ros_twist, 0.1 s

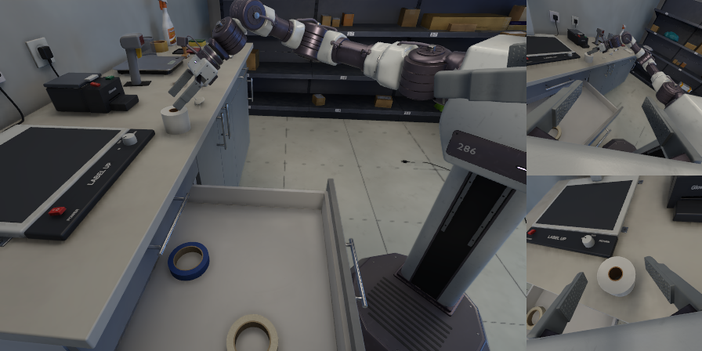R 496 -691 377, 73 -23 -65, -31 -95 0, 100. L 450 -17 590, -22 -93 -29, -98 20 9, 104. Camera 785 51 666, -51 -62 -60, -77 64 -1

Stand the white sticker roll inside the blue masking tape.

right_twist: {linear: {x: 0.056, y: -0.015, z: -0.113}, angular: {x: 0.00, y: 0.00, z: 0.00}}
right_gripper: {position: 0.097}
left_twist: {linear: {x: 0.000, y: 0.000, z: 0.000}, angular: {x: 0.00, y: 0.00, z: 0.00}}
left_gripper: {position: 0.104}
